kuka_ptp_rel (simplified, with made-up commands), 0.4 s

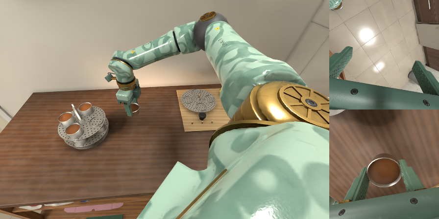R joints 100 55 -119 91 -109 79 -11, 478 -356 138, -1 -1 -100, 40 -92 0, 53. L joints 135 24 -127 114 158 -113 108, 351 209 327, -19 48 -86, 4 88 48, 110. Torso joints 420. Base. Head -53 46. Camera 90 -64 608, 41 -56 -72, -80 -60 0

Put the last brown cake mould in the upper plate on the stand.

R: PTP_REL {A1 0.03, A2 -0.04, A3 -0.01, A4 0.06, A5 -0.04, A6 0.04, A7 0.10}
R: GRIP(48.5)
L: PTP_REL {A1 0.00, A2 0.12, A3 -0.02, A4 0.06, A5 -0.07, A6 0.01, A7 -0.03}
SET_base({forward 38.1, left 35.3, turn_left 5.93})
